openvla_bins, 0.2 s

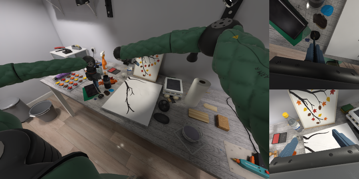R -21 -232 826, 37 5 93, 87 32 -37, 110. L -321 -35 796, 0 75 66, 91 27 -31, 7. Base. Head 21 41. Camera 1410, 0 -75 -66

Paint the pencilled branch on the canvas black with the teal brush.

129 128 128 128 128 128 255 129 128 128 128 128 128 0 128 128 128 128 128
